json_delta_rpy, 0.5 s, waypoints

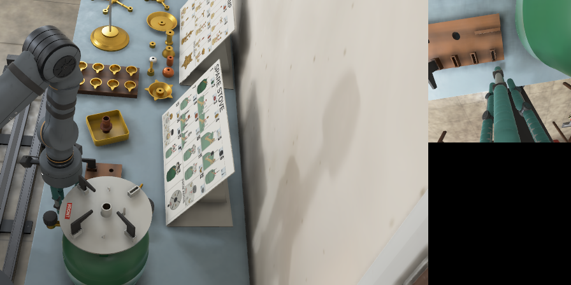R 383 92 67, 1 1 -100, 56 -83 -1, 36. Camera 568 -783 1391, 13 64 -76, 99 -3 15

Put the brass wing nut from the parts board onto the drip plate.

{"arm": {"position": {"x": 0.0, "y": -1.6, "z": -16.6}, "rotation": {"roll": -0.4, "pitch": 0.0, "yaw": 0.0}}}
